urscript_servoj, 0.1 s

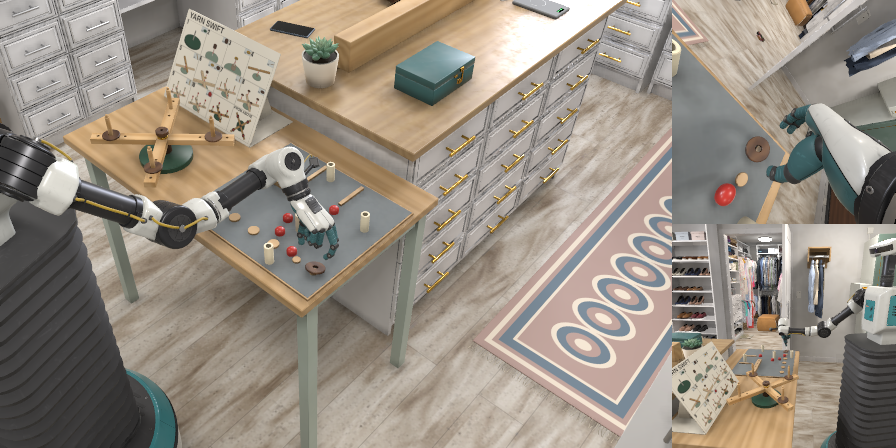R joints 34 26 56 -18 -97 75, 443 -560 893, -21 2 -98, -12 -99 0, 64, tips 15 7 125, 24 87 126, 6 86 125, -10 41 65, -22 39 59. Torso joints 407. Base. Camera -602 -1121 2088, 66 32 -69, 45 -89 2
servoj([0.5945, 0.4479, 0.9768, -0.3097, -1.6935, 1.3167])
rq_move(84)
set_thumb([0.015, 0.007, 0.125])
set_index([0.024, 0.087, 0.126])
set_middle([0.006, 0.086, 0.125])
set_ring([-0.010, 0.041, 0.065])
set_little([-0.022, 0.039, 0.059])
set_torso([0.407])
set_base([0.000, 0.000, 0.0000])

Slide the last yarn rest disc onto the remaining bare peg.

servoj([0.5984, 0.4435, 0.9508, -0.3112, -1.6763, 1.3278])
set_index([0.024, 0.088, 0.126])
set_ring([-0.010, 0.041, 0.066])
set_little([-0.021, 0.039, 0.059])
set_base([0.000, 0.000, -0.0005])
